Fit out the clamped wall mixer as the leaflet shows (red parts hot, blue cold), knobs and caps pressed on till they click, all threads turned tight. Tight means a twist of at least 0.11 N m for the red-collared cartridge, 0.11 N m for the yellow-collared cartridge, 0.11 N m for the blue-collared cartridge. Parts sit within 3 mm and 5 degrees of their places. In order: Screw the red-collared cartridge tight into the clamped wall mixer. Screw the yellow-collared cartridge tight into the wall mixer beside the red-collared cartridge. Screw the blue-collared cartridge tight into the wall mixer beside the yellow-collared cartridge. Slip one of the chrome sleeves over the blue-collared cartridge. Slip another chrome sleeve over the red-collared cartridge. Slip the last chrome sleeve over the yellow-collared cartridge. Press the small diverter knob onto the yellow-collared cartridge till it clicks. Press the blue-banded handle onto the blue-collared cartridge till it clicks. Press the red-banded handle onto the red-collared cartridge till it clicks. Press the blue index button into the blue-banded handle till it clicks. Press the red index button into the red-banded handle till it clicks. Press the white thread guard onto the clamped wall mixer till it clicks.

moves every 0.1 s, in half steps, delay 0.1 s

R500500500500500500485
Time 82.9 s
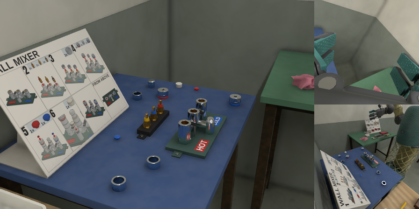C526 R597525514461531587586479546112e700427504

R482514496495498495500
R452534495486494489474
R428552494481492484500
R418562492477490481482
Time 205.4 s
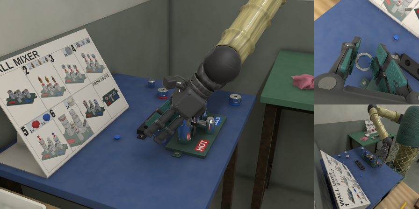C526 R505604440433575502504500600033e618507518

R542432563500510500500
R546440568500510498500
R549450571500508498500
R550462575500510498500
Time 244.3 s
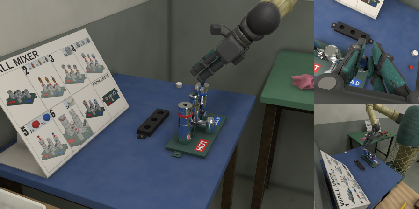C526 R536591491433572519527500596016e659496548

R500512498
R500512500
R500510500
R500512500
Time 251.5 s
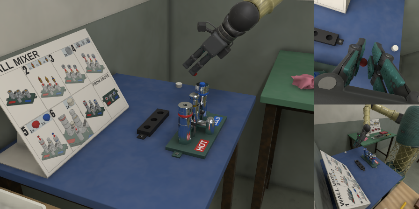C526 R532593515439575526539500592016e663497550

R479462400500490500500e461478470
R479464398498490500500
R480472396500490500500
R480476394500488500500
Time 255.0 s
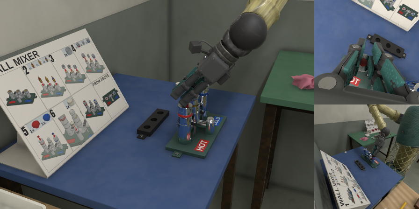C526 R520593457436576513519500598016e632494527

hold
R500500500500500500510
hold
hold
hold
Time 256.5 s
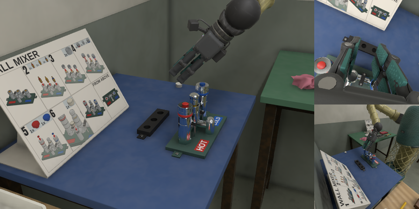C526 R521586486436574519529500596035e647493539

R502534604502510502500
R502538602502512502500
R502540602502510502500
R504540601502510502500
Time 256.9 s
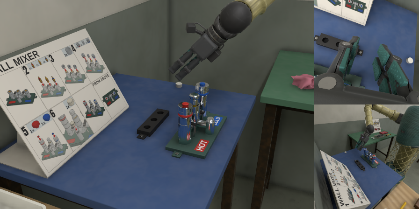C526 R522594509437573525537500593040e654500547

R504542603502510502500
R502544600502510502500
R502544600502510500500
R503544598500510500500
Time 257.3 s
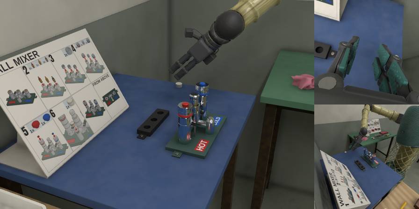C526 R522604532438572530544500590040e659507552

R503544598502512502500
R503546596502510502500
R501540586502508502500
R502534570502508502500
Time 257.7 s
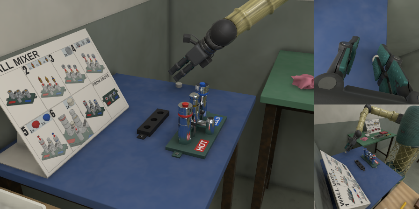C526 R523614554440572535550500586040e661515555

R503518537
hold
hold
R498498498
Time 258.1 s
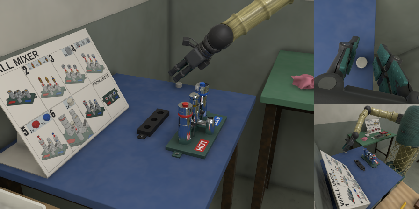C526 R523618561440571537553500585040e662517555

R498504500500500500495
R498526500
R498542500
R498532500
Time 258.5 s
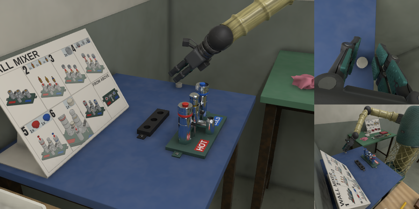C526 R523622561440571537553500585035e660520555

hold
hold
hold
hold
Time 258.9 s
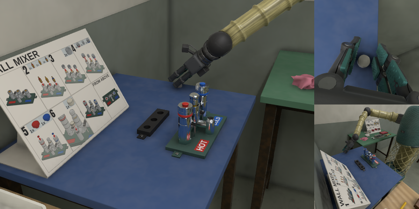C526 R523624561440571537553500585035e660521555

hold
R500500500500500500465
hold
hold
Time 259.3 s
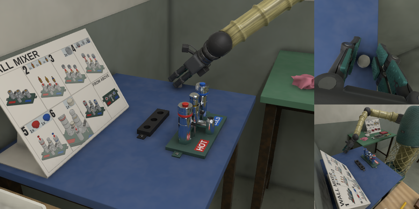C526 R523624561440571537553500585028e660521555

hold
hold
hold
R504462491
R509426477
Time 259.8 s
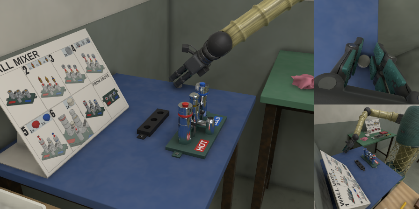C526 R523624561440571537553500585024e661520556

R517410456500498500500
R523416437500496500500
R526426422
R529436414500498498500
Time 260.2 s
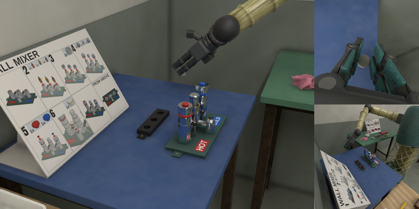C526 R527605550439570536551500586024e666507555

R532446409500498498500
R533452405498496500500
R534458403
R534464401500498498500
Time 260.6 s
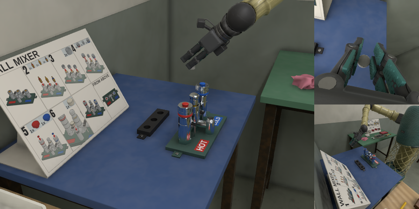C526 R534593530438570535549501587024e669499554

R535470397500498498500
R533476394500496498500
R531482394
R531488394500498500500
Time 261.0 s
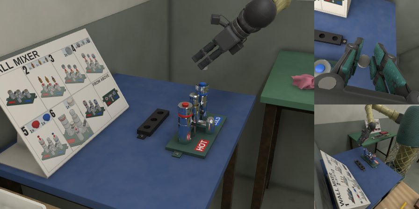C526 R542587507438571534547500588024e665493550

R528498391500498500500e458494475
R524506391500496500500
R519522394
R510536400498498500500
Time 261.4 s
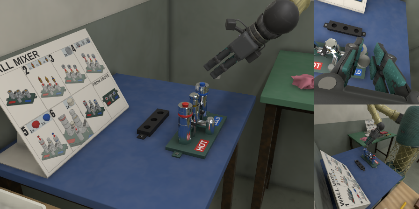C526 R548587484437570532546500589024e654492544

R492560417500496500500
R475576442500496500500
R464576475
R464564499500498500500
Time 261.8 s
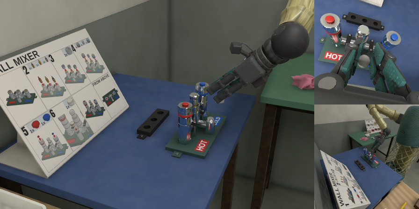C526 R545601468437571531544500590024e639501537

R478536506
R493510503
hold
hold
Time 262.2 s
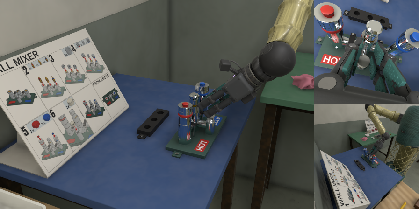C526 R541607468436571531543500590024e637505536

hold
R500502500
R500504500
R500506500
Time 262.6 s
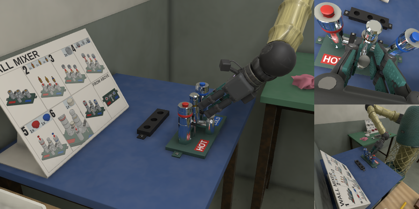C526 R541608468436571531543500590024e637505536

R500510500
R500510500
R500510500
R500510500
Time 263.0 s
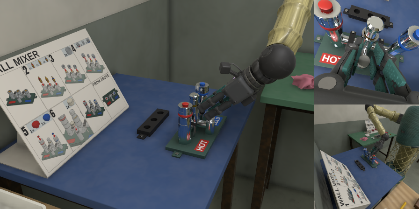C526 R541609468436571531543500590024e636507536

R500512500
R500512500
R500512500
R500514500
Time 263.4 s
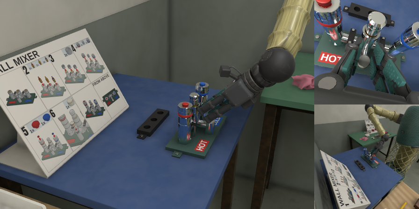C526 R541611468436571531543500590024e635508536

hold
hold
R498504500
R498496500
R498494500
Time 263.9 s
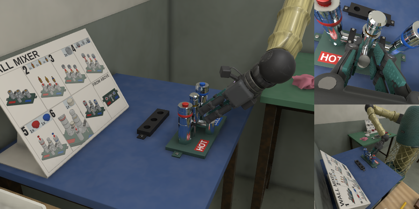C526 R541612468436571531544500590024e636508536

hold
R500494500500498500500
hold
hold
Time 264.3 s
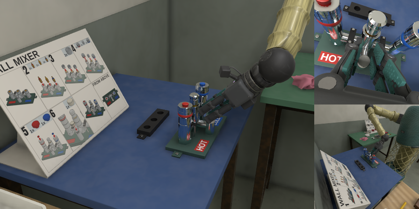C526 R541612469436571530543500590024e636508537

R500498500
hold
hold
hold
R500500500
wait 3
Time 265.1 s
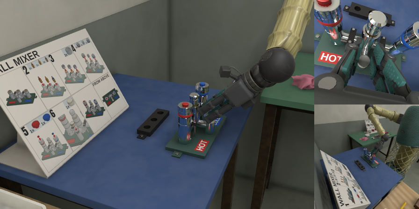C526 R541612468436571530543500590024e636508536

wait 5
R500500500500500500511
hold
hold
hold
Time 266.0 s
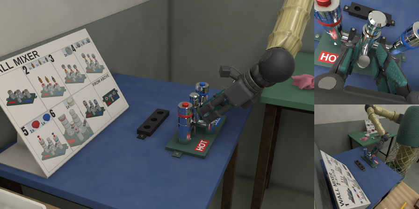C526 R541612469436571530543500590035e636508537

hold
hold
R502464498500500500507
R507430495500500500521
R521414488
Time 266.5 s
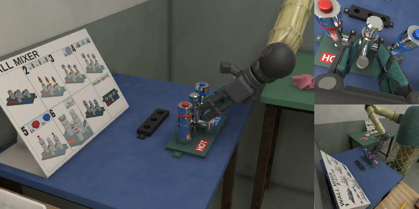C526 R542604468436571530543500590056e638503537

R536418481500500500504
R552428476
R561438471
R558452473
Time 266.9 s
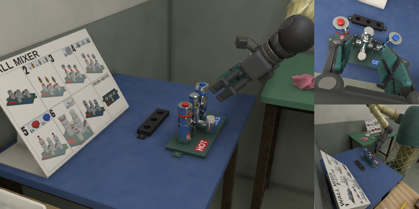C526 R552588463436571530543501590060e645491537

R548466475
R527484485
hold
hold
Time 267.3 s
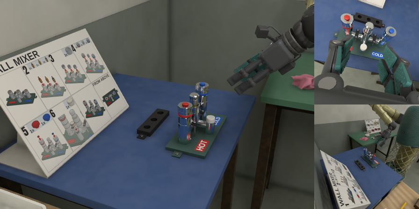C526 R559583460436571530543501590060e647488537

hold
R500498500
hold
hold
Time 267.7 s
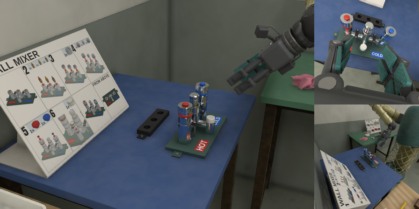C526 R559583460436571530543500590060e648487537

hold
hold
hold
hold
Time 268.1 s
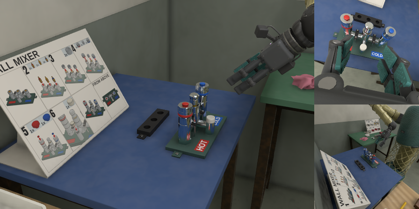C526 R559583460436571530543500590060e648487537

hold
hold
hold
hold
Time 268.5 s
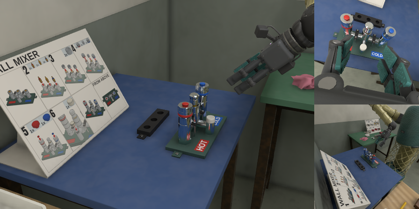C526 R559583460436571530543500590060e648487537

done
